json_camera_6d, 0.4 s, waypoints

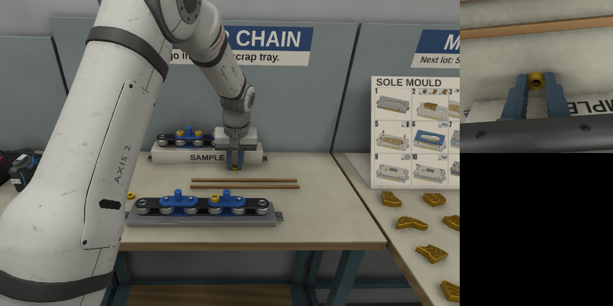R 14 36 823, -2 77 64, -100 0 -3, 18. Camera 457, 2 -87 -50
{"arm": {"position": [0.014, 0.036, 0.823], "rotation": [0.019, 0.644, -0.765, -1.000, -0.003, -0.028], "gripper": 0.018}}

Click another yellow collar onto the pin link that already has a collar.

{"arm": {"position": [0.016, -0.002, 0.775], "rotation": [-0.287, 0.618, -0.732, -0.957, -0.158, 0.242], "gripper": 0.000}}
